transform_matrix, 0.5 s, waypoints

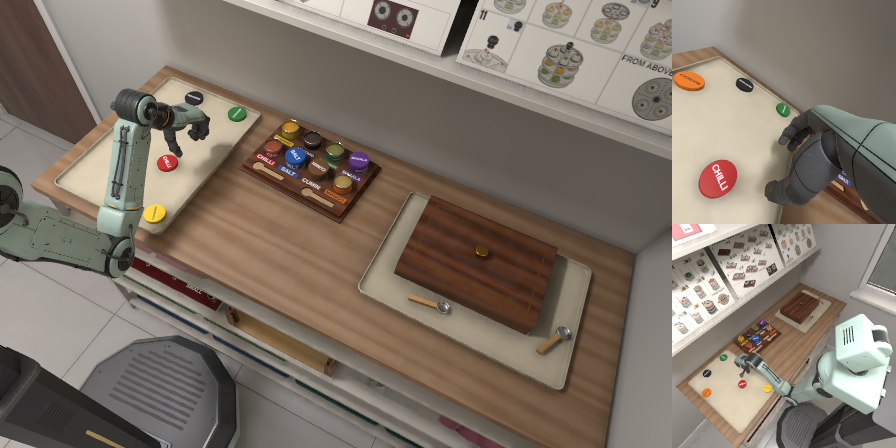R 593 32 99, 0 0 -100, 99 -15 0, 64, tips 20 15 149, 31 98 150, 8 98 150, -13 48 80. Base. Camera -111 -641 1075, 53 17 -83, 38 -92 5
matrix: 0.152 0.988 -0.003 0.593 0.988 -0.152 -0.003 0.032 -0.003 -0.003 -1.000 0.099; gripper: 0.064; thumb: 0.020 0.015 0.149; index: 0.031 0.098 0.150; middle: 0.008 0.098 0.150; ring: -0.013 0.048 0.080
base: 0.000 0.000 0.000

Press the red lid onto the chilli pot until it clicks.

matrix: 0.144 0.990 0.000 0.563 0.990 -0.144 0.004 0.104 0.004 -0.001 -1.000 0.055; gripper: 0.065; thumb: 0.020 0.014 0.149
